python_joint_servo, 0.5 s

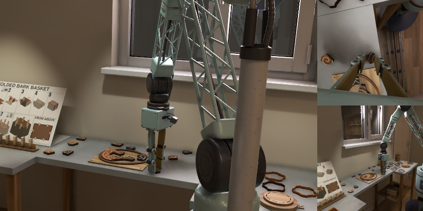R joints 53 29 130 0 21 146, 372 -448 31, 0 0 -100, 32 95 0, 34. Torso joints 17. Base. Camera -64 946 586, 29 -93 -21, -95 -31 5
arm.servo_j([0.919, 0.505, 2.270, 0.001, 0.369, 2.548])
arm.gripper.move(0.034)
torso.move(0.017)
base.move(0.000, 0.000, 0.000)

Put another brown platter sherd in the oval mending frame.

arm.servo_j([0.897, 0.490, 2.161, 0.000, 0.491, 2.579])
arm.gripper.move(0.030)
